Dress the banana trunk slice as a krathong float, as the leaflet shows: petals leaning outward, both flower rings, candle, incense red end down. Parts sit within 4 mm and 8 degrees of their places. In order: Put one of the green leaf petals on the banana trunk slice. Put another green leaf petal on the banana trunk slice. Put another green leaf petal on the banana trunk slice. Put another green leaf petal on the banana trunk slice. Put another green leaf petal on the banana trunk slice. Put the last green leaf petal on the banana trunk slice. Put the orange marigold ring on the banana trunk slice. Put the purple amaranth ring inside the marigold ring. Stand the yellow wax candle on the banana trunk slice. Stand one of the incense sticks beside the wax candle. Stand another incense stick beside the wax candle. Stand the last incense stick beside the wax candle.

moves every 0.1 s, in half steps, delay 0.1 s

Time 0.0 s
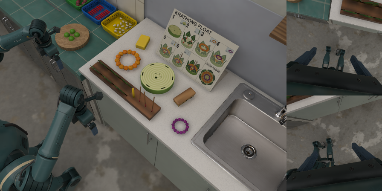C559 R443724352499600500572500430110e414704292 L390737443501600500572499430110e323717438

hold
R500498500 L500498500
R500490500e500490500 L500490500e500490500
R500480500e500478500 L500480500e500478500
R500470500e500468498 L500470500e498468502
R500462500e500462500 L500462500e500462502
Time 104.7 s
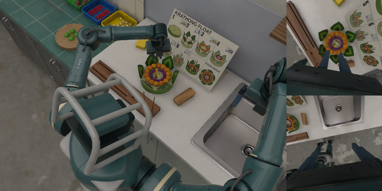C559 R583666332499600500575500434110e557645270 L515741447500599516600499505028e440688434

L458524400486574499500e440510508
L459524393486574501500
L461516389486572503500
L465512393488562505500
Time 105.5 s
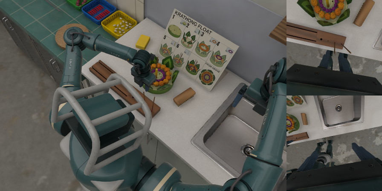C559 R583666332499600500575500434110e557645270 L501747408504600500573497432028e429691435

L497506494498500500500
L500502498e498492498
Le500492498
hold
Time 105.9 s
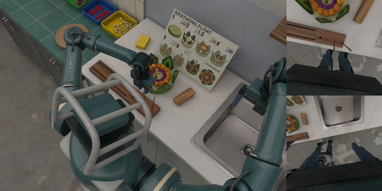C559 R583666332500600500575500434110e557645270 L501748407504600500573497432028e429690435

hold
L498512500
L496524498502500498500
L498536498
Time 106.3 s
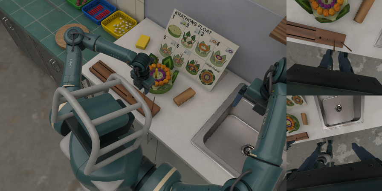C559 R583666332499600500575500434110e557645270 L501751407504600500573497432028e429692435

L500542498
L500544498500500498500
L502538500
L502526502
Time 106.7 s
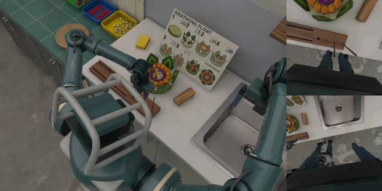C559 R583666332499600500575500434110e557645270 L501759407506600500573496432028e429695436

L502516500
L500508500
hold
hold
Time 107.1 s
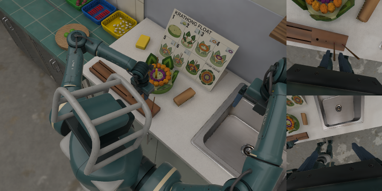C559 R583666332500600500575500434110e557645270 L501762407506600500573496432028e430697436

L500500500500498500472
hold
hold
hold
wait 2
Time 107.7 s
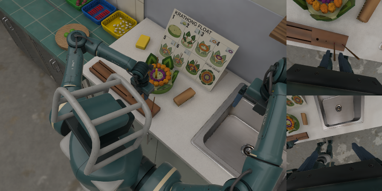C559 R583666332500600500575500434110e557645270 L501762407506600500574496433028e430697436

hold
hold
hold
hold
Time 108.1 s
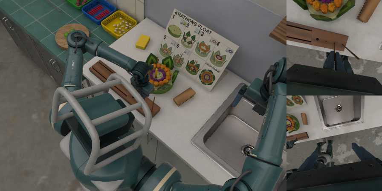C559 R583666332500600500575500434110e557645270 L501762407506600500574496433004e430697436

hold
hold
L498488500
L498472500
L498452500
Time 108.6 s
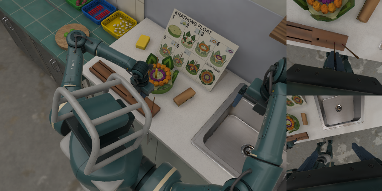C559 R583666332499600500575500434110e557645270 L501759407506600500574496433004e429696436

L498436500e493464493
L500426500500496502500e495462492
L508422503500490502500e505464491
L537418510500472502500e531460489
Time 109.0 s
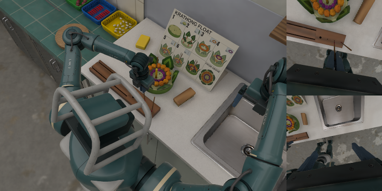C559 R583666332500600500575500434110e557645270 L501746407506600501575496435004e428690435

L566416520500454502500e555454485
L589422525500438502500e578452476
L599434530500426502500e587458469
L600450540500420500500e589468465
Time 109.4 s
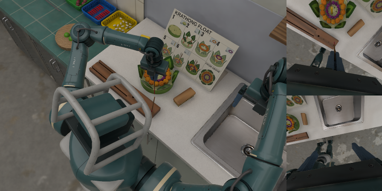C559 R583666332500600500575500434110e557645270 L519726413503600502597498475004e445679429

L593468551500418500500e583480466
L571496571500418500500
L543524588498418500500
L510550598498416500500
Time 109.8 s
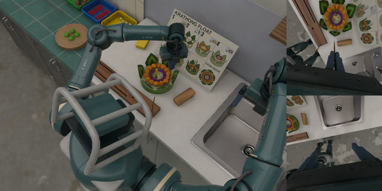C559 R583666332500600500575500434110e557645270 L534724427500600501593499537004e460678424

L484568600500418500500
L467578598500422500500
L461578592500430500500
L466572582500448500500
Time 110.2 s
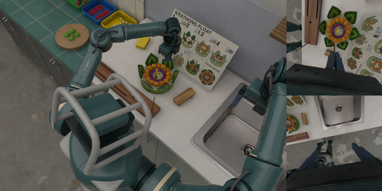C559 R583666332500600500575500434110e557645270 L529740448500600500557500582004e456686429

L472560565500466498500
L482542542500482500500
L490524521
L497510506502500500500
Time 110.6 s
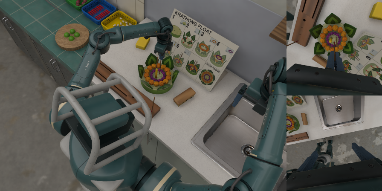C559 R583666332500600500575500434110e557645270 L524749458500600499542501591004e455692431

hold
L500500500
hold
hold
L502502502
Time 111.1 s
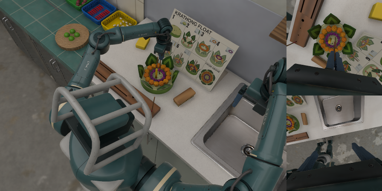C559 R583666332499600500575500434110e557645270 L524750458500600500542500591004e454692431

L503506506
L503508506
L503508506
L502508504
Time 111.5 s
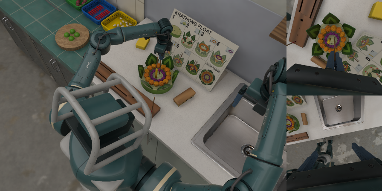C559 R583666332500600500575500434110e557645270 L525751460500600500542500591004e456693431

L500510502
L500510502
L500510502
L500510500
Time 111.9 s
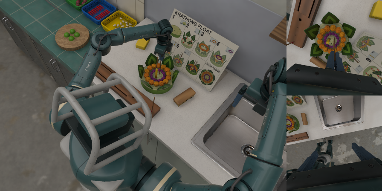C559 R583666332500600500575500434110e557645270 L525753460500600500542500591004e456694431

L500510500
L500510500e502500500
L500512500e504500500
L500510500
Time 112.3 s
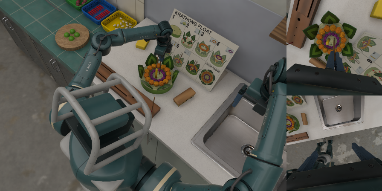C559 R583666332500600500575500434110e557645270 L525756460500600500542500591004e456694431

L500510500
L500510500
L500512500
L500510500
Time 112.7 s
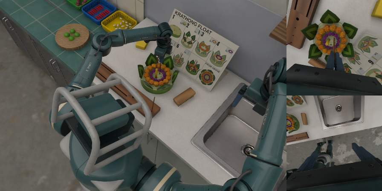C559 R583666332499600500575500434110e557645270 L525758460500600500542500591004e456695431

L500510500
L500510500
L500510500
L500506500
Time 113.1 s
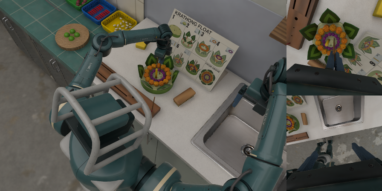C559 R583666332500600500575500434110e557645270 L525760460500600500542500591004e456696432

L500500500
hold
hold
hold
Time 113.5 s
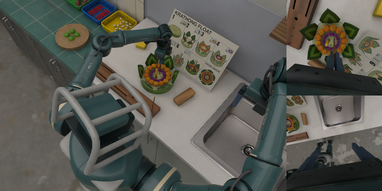C559 R583666332499600500575500434110e557645270 L525760460500600500542500591004e456696432

hold
hold
L500500500500500500511
hold
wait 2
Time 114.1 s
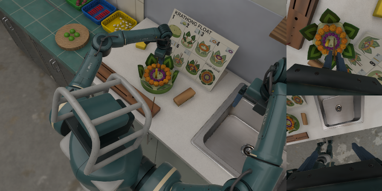C559 R583666332499600500575500434110e557645270 L525760460500600500542500591015e456696432

L500492500
L500478500
L500458500
L500436500
